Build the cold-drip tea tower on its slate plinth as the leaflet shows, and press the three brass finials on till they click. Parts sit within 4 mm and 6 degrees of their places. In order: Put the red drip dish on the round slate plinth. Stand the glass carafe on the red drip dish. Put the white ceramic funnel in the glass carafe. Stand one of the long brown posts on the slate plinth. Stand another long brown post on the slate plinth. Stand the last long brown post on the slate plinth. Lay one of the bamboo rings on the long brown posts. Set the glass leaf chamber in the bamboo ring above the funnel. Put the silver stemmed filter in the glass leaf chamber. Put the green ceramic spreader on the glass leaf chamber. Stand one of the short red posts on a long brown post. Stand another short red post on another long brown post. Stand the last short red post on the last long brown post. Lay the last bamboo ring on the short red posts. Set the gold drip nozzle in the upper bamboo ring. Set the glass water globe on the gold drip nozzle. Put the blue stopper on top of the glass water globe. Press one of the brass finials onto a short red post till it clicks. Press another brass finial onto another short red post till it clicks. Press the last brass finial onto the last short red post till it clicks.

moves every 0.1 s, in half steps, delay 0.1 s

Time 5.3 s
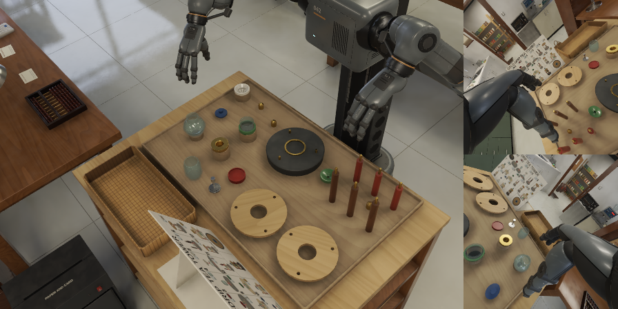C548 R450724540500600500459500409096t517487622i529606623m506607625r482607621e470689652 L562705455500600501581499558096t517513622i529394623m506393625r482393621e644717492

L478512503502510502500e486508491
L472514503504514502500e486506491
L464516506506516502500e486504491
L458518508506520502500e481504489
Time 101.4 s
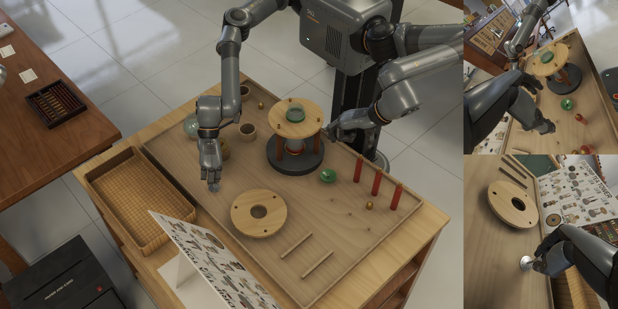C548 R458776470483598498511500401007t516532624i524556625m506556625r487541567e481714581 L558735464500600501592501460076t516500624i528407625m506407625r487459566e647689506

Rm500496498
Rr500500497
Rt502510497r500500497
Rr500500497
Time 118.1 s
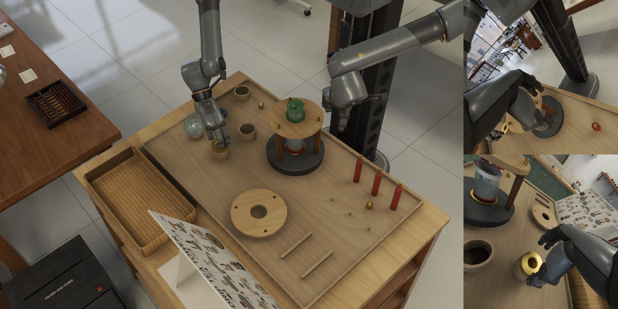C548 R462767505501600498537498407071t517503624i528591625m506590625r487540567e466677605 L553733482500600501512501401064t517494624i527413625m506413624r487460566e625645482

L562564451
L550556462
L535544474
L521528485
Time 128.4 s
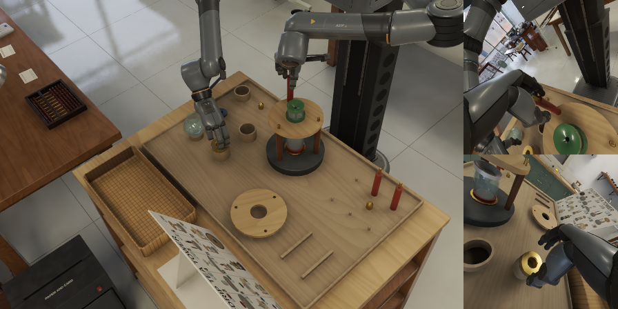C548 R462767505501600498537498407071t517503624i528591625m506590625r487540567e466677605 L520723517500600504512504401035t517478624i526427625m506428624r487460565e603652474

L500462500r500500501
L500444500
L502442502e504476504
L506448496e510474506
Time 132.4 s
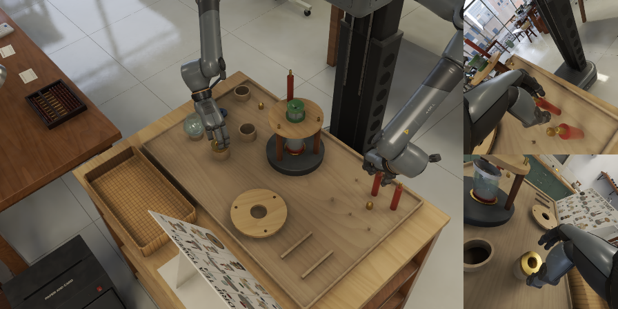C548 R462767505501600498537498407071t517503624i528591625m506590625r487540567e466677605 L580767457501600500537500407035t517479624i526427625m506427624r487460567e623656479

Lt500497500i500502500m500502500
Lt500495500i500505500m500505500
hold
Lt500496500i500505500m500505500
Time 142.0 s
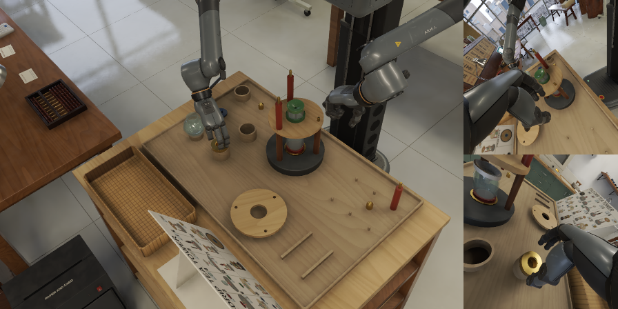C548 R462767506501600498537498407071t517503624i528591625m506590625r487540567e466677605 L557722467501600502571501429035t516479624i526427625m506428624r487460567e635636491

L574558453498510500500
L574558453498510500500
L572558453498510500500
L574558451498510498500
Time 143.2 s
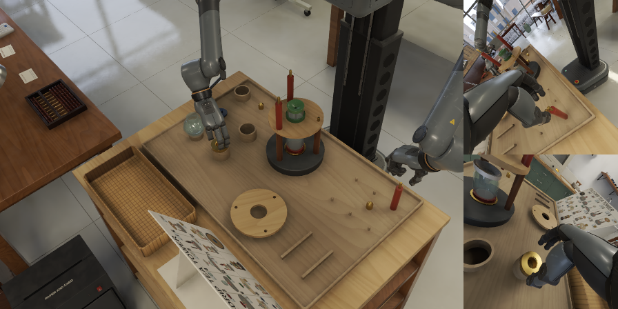C548 R462767505501600498537498407071t517503624i528591625m506590625r487540567e466677605 L592750443501600500560500420035t516479624i526427625m506428624r487460567e629647484

hold
hold
L502520500
L500538500
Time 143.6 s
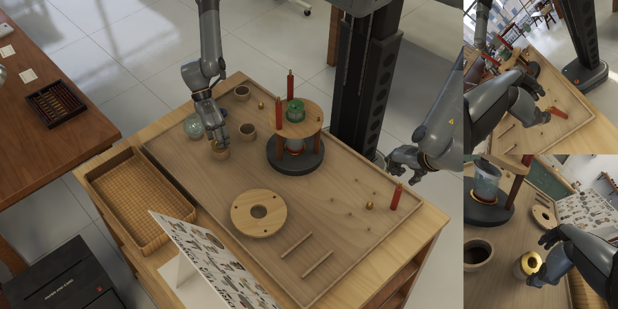C548 R462767505501600498537498407071t517503624i528591625m506590625r487540567e466677605 L592750444501600500560499420035t516479624i526427625m506428624r487460567e629647484

L498544500500502500500
L500540498
L500538500
L500536502
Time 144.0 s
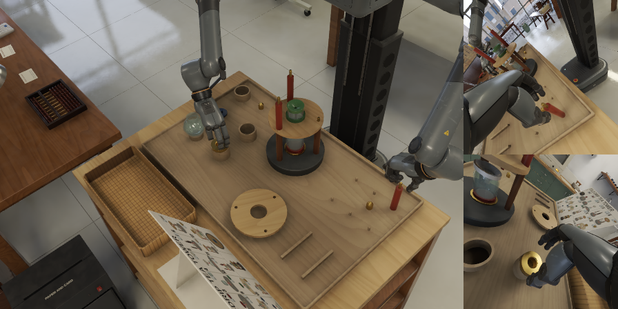C548 R462767505501600498537498407071t517503624i528591625m506590625r487540567e466677605 L592758443501600500559499419035t516479624i526427625m506428624r487460567e626652481

L500534500
L500530500
L500518500
hold
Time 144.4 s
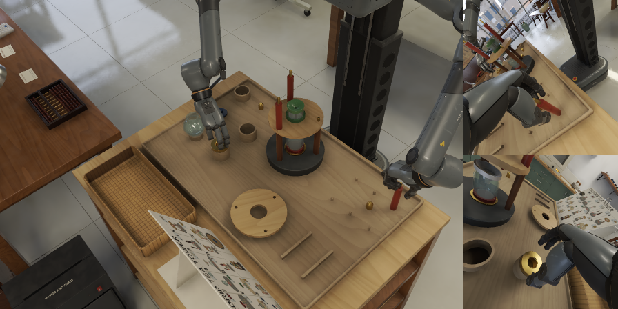C548 R462767505501600498537498407071t517503624i528591625m506590625r487540567e466677605 L592767443501600500559499419035t516479624i526427625m506428624r487460567e623657479

hold
hold
hold
Lt500497500i500504499m500502500
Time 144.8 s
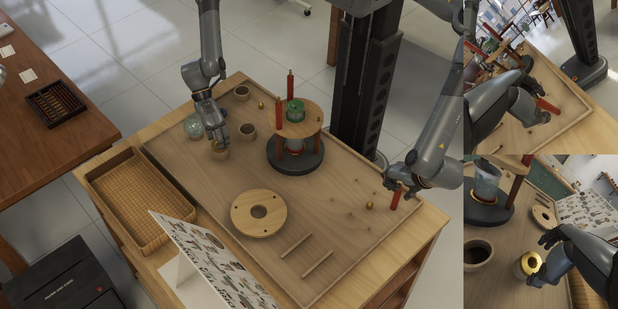C548 R462767506501600498537498407071t517503624i528591625m506590625r487540567e466677605 L592767443501600500559499419035t516479624i526427625m506428624r487460567e623657479

Lt500495500i499507499m500505500
Lt500495500
Lt500495500i500504500m500505500
L500500502t500496500i500503500m500505500
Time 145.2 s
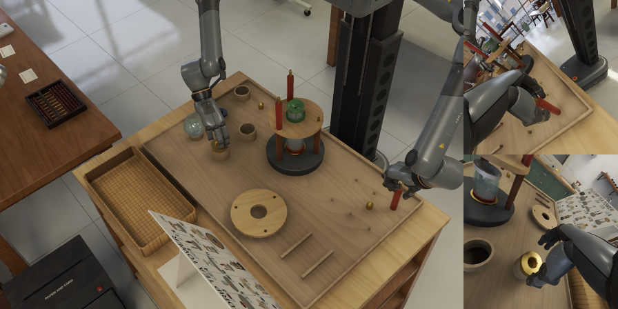C548 R462767505501600498537498407071t517503624i528591625m506590625r487540567e466677605 L592767443501600500559499419024t517474624i525434624m506433624r487460567e623657479

Lt500496500i500503500m500505500
Lt500496500i500504500m500505500
Lt500496500i500504500m500505500
Lt500495500i500504500m500505500
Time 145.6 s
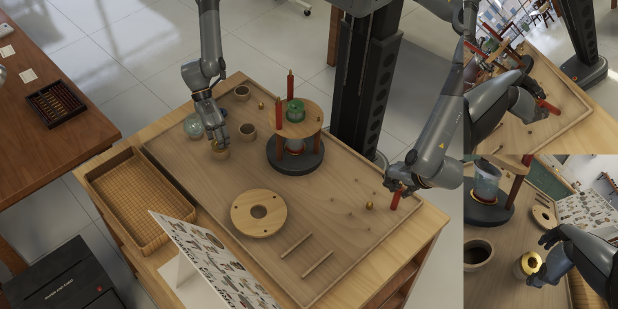C548 R462767505501600498537498407071t517503624i528591625m506590625r487540567e466677605 L592767443501600500559499419015t517470624i525438624m506439625r487460567e623657479

Lt500501500i500504500m500501500
Lt501491497i500503499m500503498r500500499
Lt502481493i499507497m500508496r500500497
L500498500t503473490i499510496m500511495
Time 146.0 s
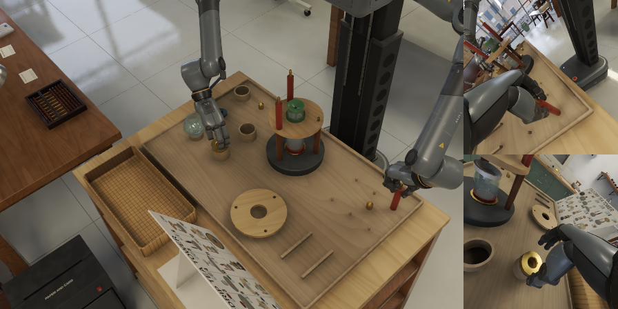C548 R462767506501600498537498407071t517503624i528591625m506590625r487540567e466677605 L592767443501600499559499419013t517469623i525439624m506440624r487460566e623657479

L500482500i499511496m500511495r500500497
L500466500i499512496m500512495r500500497
L496466504r500500497
L491472512t503477491r500500497
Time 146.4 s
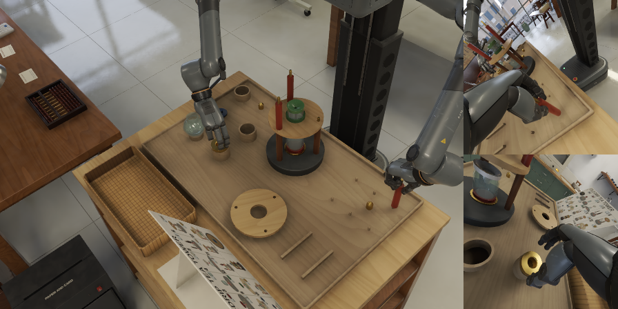C548 R462767505501600498537498407071t517503624i528591625m506590625r487540567e466677605 L592762443501600499559499419011t517467623i525439624m506440624r487460562e624655480

L477468525
L462462538m500512494r500500497
L450454550
L443446559
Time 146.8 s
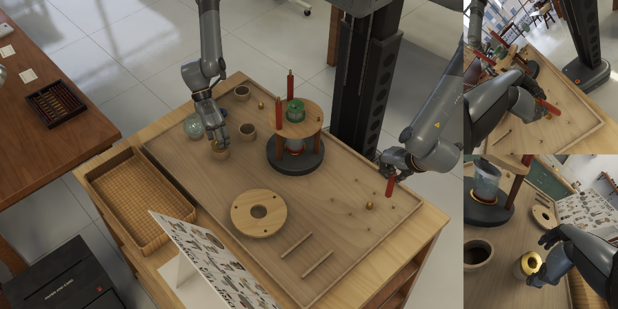C548 R462767505501600498537498407071t517503624i528591625m506590625r487540567e466677605 L584754451501600499559499419010t517467623i525439624m506440624r487459559e629647484

L441440561r500499498
L443438559
L444434555
L448432552t502477491r500498499
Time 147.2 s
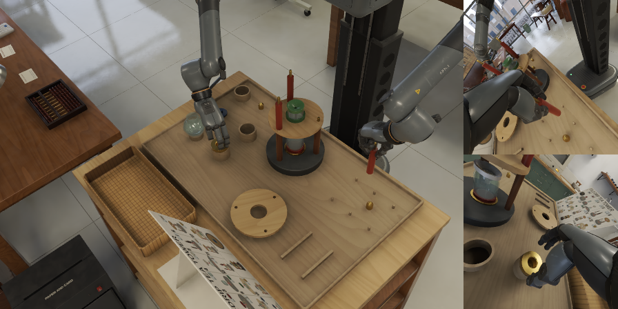C548 R462767506501600498537498407071t517503624i528591625m506590625r487540567e466677605 L573742462501600499559499419010t517467623i525439624m506440624r487459557e633641488

L450426550
L452424546
L448430550
L443440557
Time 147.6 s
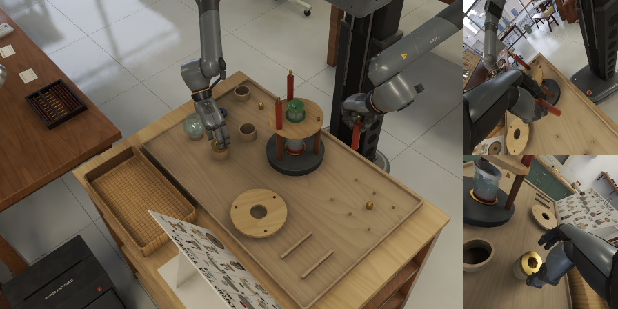C548 R462767506501600498537498407071t517503624i528591625m506590625r487540567e466677605 L562726473501600499559499420010t517467623i525439624m506440624r486457556e637636492

L439456563
L435470567502498500500
L437482565
L443488559
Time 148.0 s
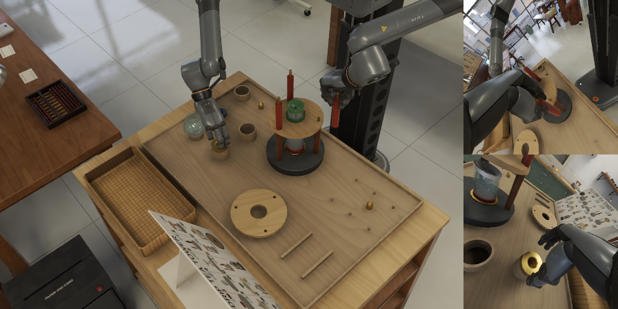C548 R462767505501600498537498407071t517503624i528591625m506590625r487540567e466677605 L547717488501600500560499420010t517467623i525439624m506440624r486457556e635636491

L460494542
L475500527
L489502513
hold
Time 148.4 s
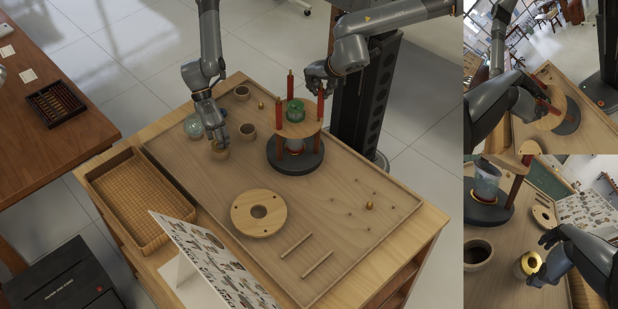C548 R462767505501600498537498407071t517503624i528591625m506590625r487540567e466677605 L540717495501600500560500420010t517467623i525439624m506440624r486457556e632637488

hold
hold
hold
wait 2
L498506502
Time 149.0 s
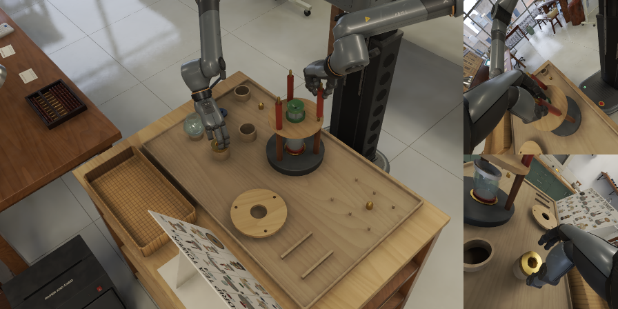C548 R462767505501600498537498407071t517503624i528591625m506590625r487540567e466677605 L540717495501600501560500420010t517467623i525439624m506440624r486457556e632637488

L498512502
L498510502
hold
hold
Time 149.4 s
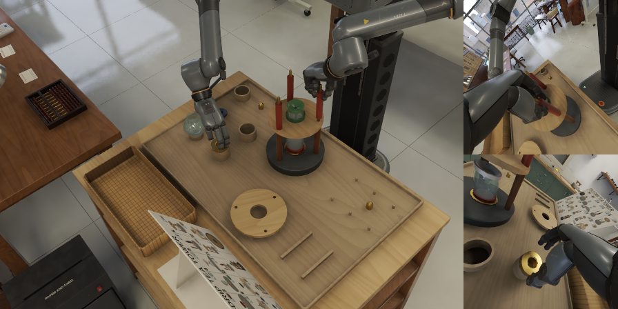C548 R462767505501600498537498407071t517503624i528591625m506590625r487540567e466677605 L540719495501600500560500420010t517467623i525439624m506440624r486457556e632638488

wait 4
L500504500
L500508502
L500512502
L500514500
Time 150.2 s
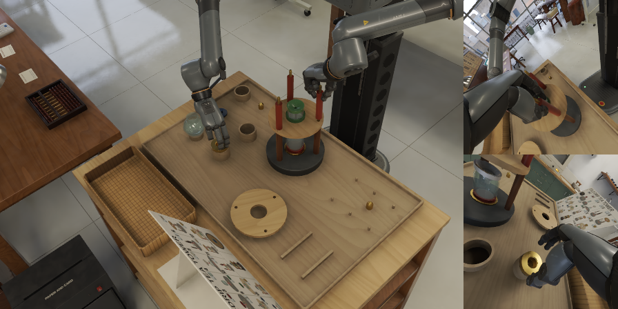C548 R462767505501600498537498407071t517503624i528591625m506590625r487540567e466677605 L540720495501600500560500420010t517467623i525439624m506440624r486457556e631638488

L500514500
L500514500
hold
hold
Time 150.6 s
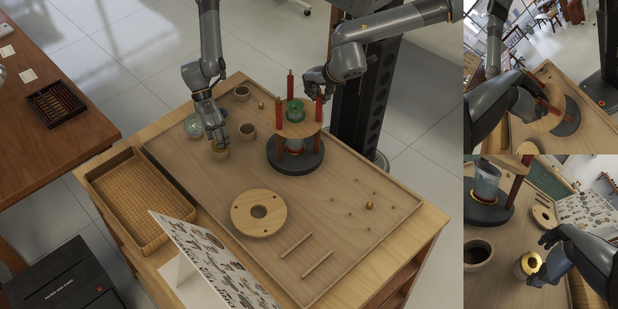C548 R462767505501600498537498407071t517503624i528591625m506590625r487540567e466677605 L540723495501600500560500420010t517467623i525439624m506440624r486457556e631639487

hold
Lt502478492
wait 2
Lt501489497i500506498m500506498
Lt500499500i500500501m500501500
Lt500501500i500499500m500499500
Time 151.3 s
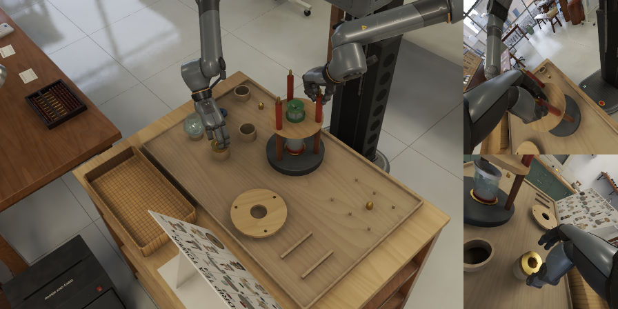C548 R462767506501600498537498407071t517503624i528591625m506590625r487540567e466677605 L540723495501600500560500420011t517468623i525439624m506440624r486457556e631639487

L500502500t500501500i500498500m500498500
Lt500501499i500498499m500498499
Lt500502500i500497500m500497500
Lt500509500i501491500m500490500r500502504
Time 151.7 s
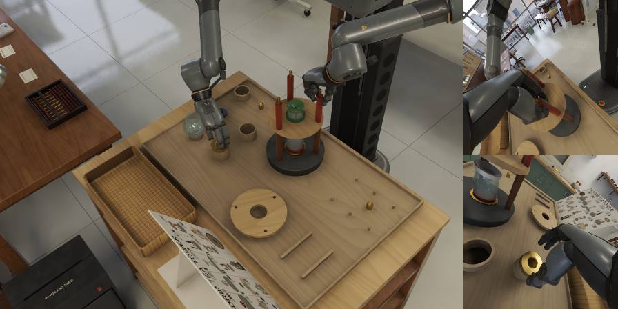C548 R462767505501600498537498407071t517503624i528591625m506590625r487540567e466677605 L540723495501600500560500420017t516470623i525436624m506437624r486457556e631639487

Lt500514500i501486500m500485500r500501505
Lt500517500i502483500m500483500r500501505
Lt500518500i502482500m500482500r500501506
Lt500518500i502483500m500483500r500501505
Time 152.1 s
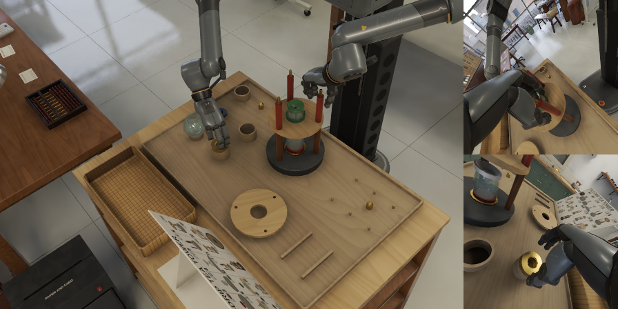C548 R462767505501600498537498407071t517503624i528591625m506590625r487540567e466677605 L540723495501600500560500420047t516484623i527421625m506421624r487458561e631639487

Li501489500r500501504
Lr500501502
hold
Lr500500501
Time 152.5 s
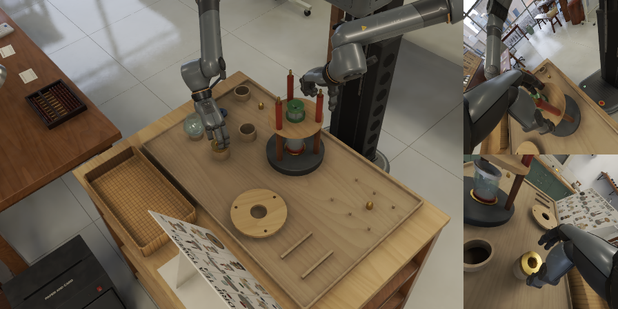C548 R462767505501600498537498407071t517503624i528591625m506590625r487540567e466677605 L540723495501600500560500420076t516500623i528407625m506407624r487460566e631639487

hold
L500486500
L500462500
L502446502498500500500
L502442502
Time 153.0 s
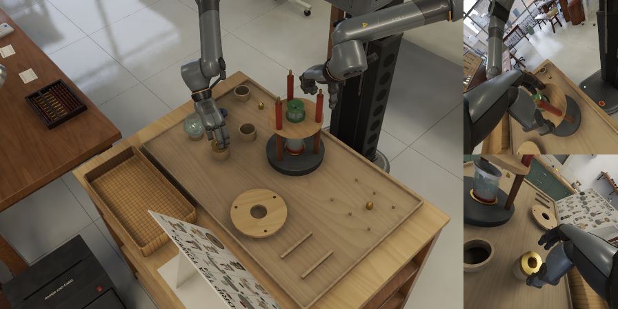C548 R462767505501600498537498407071t517503624i528591625m506590625r487540567e466677605 L540719495501600500560500420076t516500623i528407625m506407624r487460567e631638488

L496448502500496500500
L486456503502490500500
L472460505500480500500
L456454506500472500500
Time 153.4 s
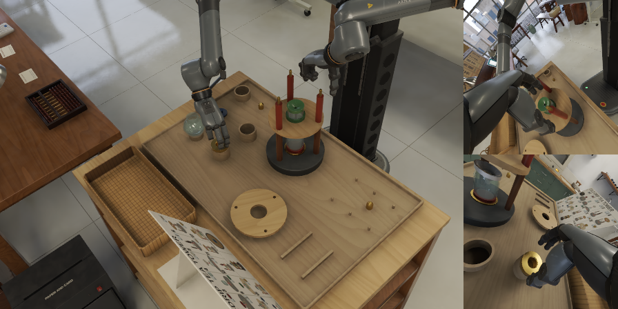C548 R462767506501600498537498407071t517503624i528591625m506590625r487540567e466677605 L538707496501600500564500423076t516500623i528407625m506407624r487460567e634635490

L446450507500466500500
L438450505500464500500
L432458499500464500500
L427466489500462502500
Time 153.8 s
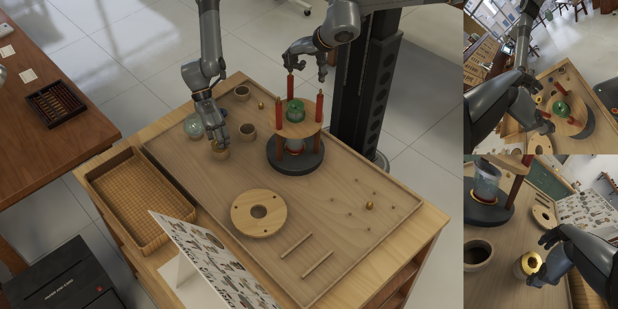C548 R462767506501600498537498407071t517503624i528591625m506590625r487540567e466677605 L528698497501600500579499439076t516500623i528407625m506407624r487460567e631636488

L429478477500462502500
L430490467500462502500
L436506459500462500500
L444522451500462500500
